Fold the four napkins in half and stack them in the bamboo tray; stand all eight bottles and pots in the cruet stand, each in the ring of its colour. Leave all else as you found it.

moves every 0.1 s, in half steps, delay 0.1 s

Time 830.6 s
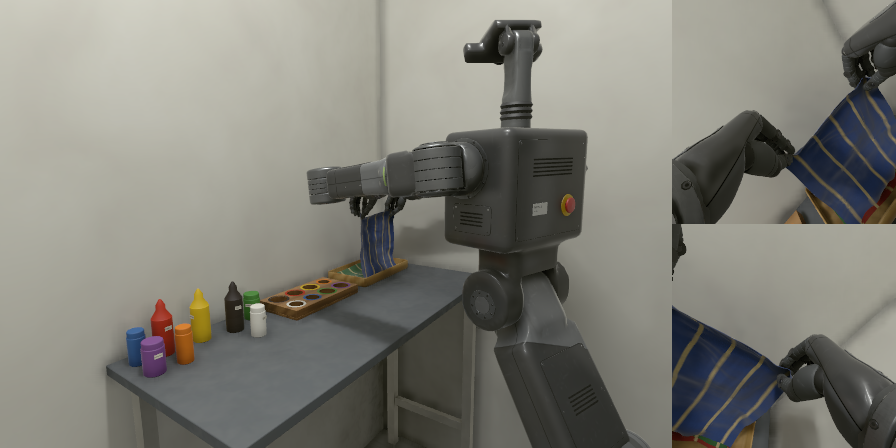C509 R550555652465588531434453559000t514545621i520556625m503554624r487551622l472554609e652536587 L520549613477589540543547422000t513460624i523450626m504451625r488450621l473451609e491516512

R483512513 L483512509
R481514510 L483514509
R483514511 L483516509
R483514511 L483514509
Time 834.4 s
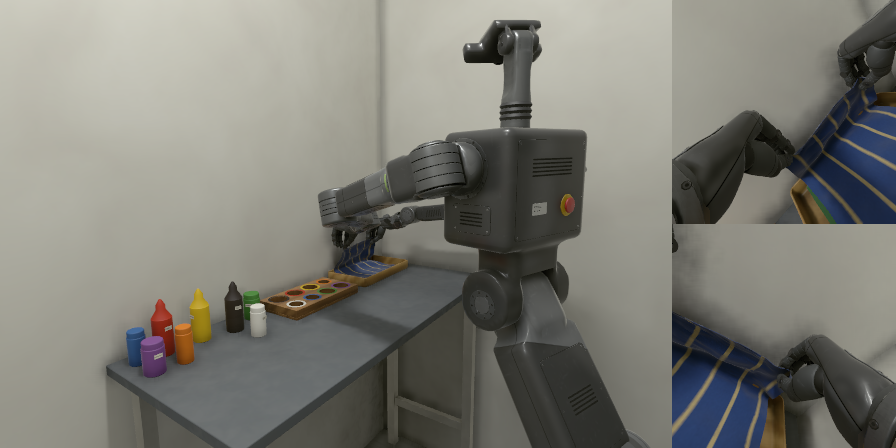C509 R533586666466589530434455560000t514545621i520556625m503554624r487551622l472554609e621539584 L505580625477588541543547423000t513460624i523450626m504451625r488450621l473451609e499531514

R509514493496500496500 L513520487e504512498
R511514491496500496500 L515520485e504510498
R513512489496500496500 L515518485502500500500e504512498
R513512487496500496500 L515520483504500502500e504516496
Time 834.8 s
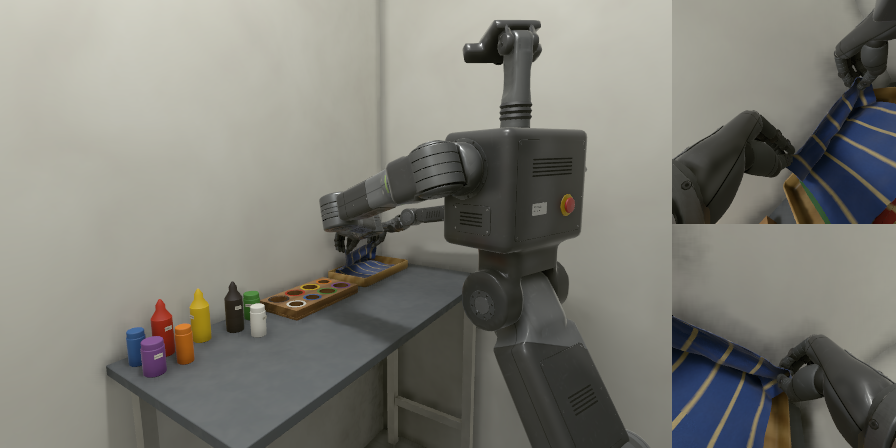C509 R535589665468591528433458561000t515545621i520556625m503554624r487551622l472554609e622540584 L507584624476587542542549424000t513460624i523450626m504451625r488450621l473451609e499534513

R513510487496500496500 L515520483
R513510489497500494500 L517518483
R513512489495500494500 L517520483502500500500
R513512487493500491500 L515520483
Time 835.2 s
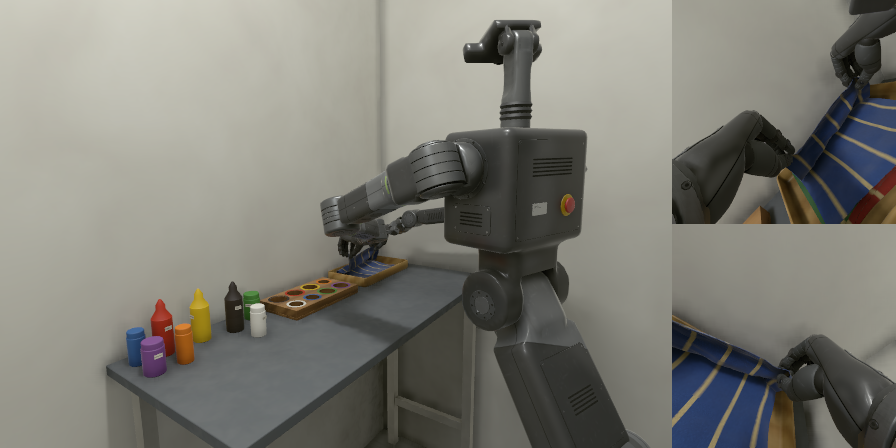C509 R537592663472593525431462562000t515545621i520556625m503554624r487551622l472554609e623541584 L511588621475586544542551425000t513460624i523450626m504451625r488450621l473451609e500537512

R515512487489502489500 L515518483502500502500
R515512485487502485500e494484505 L516518481
R515512485487500485500 L518518481502500502500
R515512485487500485500 L515518483
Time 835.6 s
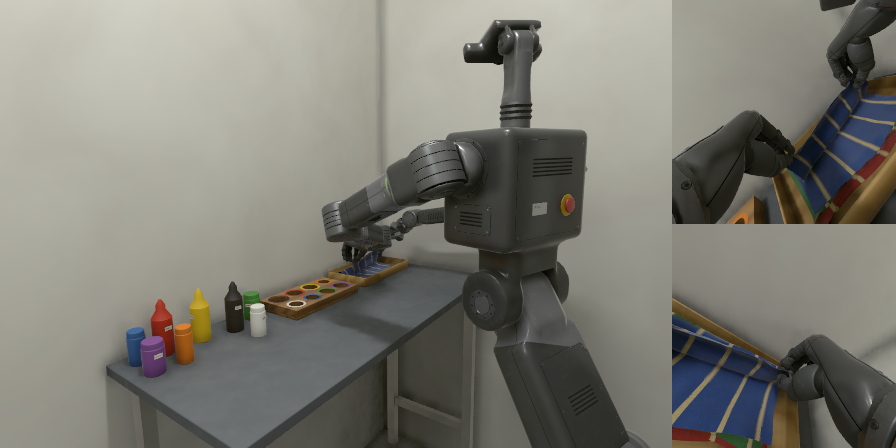C509 R540596661479596519429472564000t515546621i520556625m503554624r487551622l472554609e623539585 L514592619475586545541552425000t513460624i523450626m504451625r488450621l473451609e501540511

R515512485485500485500 L514516483
R513512487485500485500 L513514485
R513510489485500485500 L511512487502500500500
R513512489485500483500 L511512487
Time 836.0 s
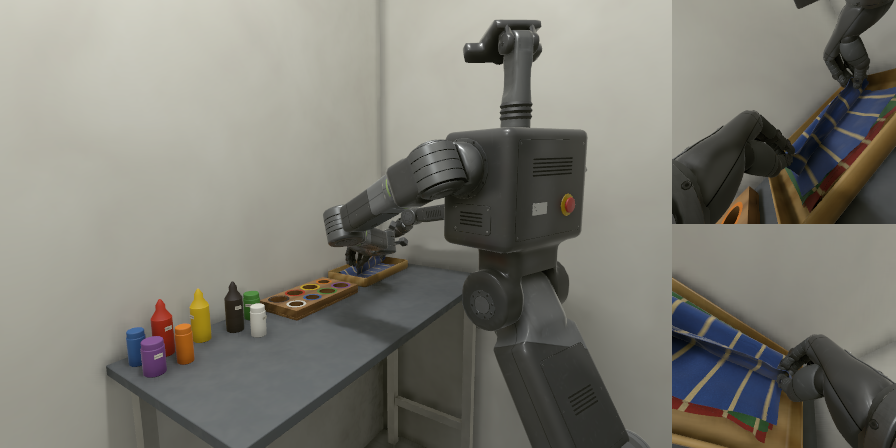C509 R543599659490599509427487566000t515546621i520556625m503554624r487551622l472554609e619537584 L517596617474585546541553425000t513460624i523450626m504451625r488450621l473451609e502542510

R511510489487500485500 L509508487
R509506489489500487500 L507506489
R507504491493500489500 L505502492
R505500492495500494500 L503502494
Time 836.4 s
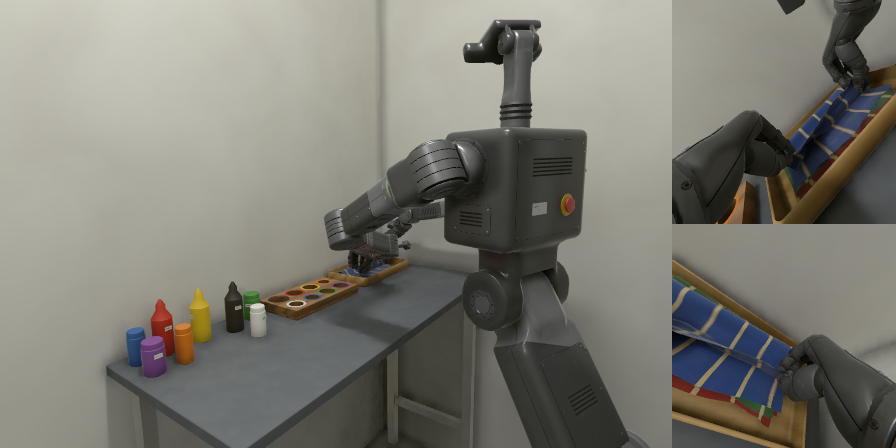C509 R545602657499600501426498567000t515546621i520556625m503554624r487551622l472554609e613535583 L518597615474585546541553426000t513460624i523450626m504451625r488450621l473451609e502544509

R505498494496500496500
hold
hold
hold
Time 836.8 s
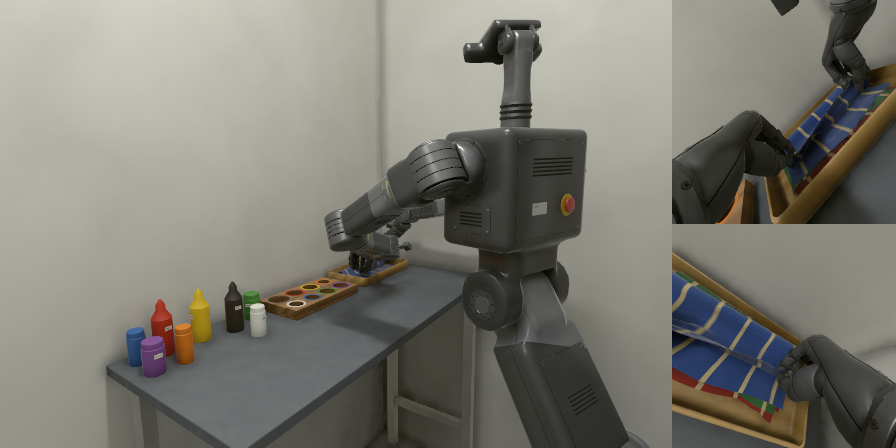C509 R545602657500600500426501567000t515546621i520556625m503554624r487551622l472554609e611534583 L518598615474585546541553426000t513460624i523450626m504451625r488450621l473451609e502544509

R502496496500500498500 L496498498
R502498496498500498500 L494498501
R500498496496500496500 L492498503
R503500492e428468476 L492498501
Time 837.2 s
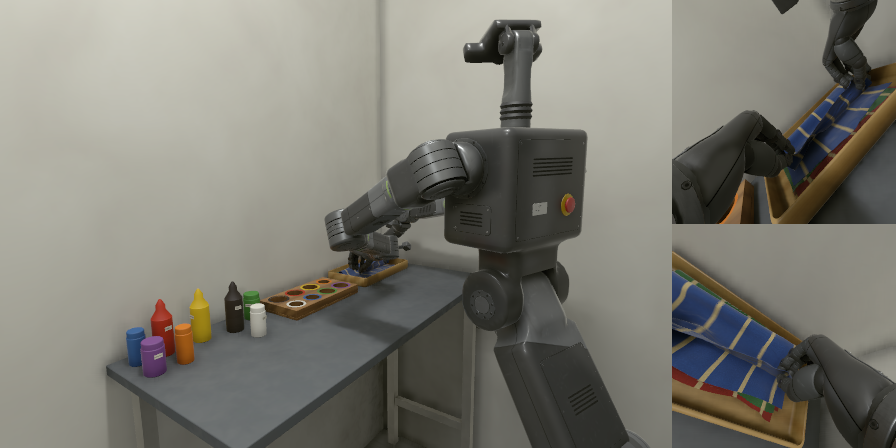C509 R546602657502600498426502567000t515546621i520556625m503554624r487551622l472554609e606532581 L518598616474585546541553426000t513460624i523450626m504451625r488450621l473451609e503544509

R501498490498500498500e446474479
Ri500492497 L499498494
R505496492498500498500t502504499i500494498m501499499r500502500l500501500 L505498494498500500500t503487495i497507497m500502498r500498500l499498500e499494506
R509494493498500496500t501495501i500499499m501503500r500506500l500505500e517510508 L508496495496500498500t502494498i498501499m500499499r499497501l499495500
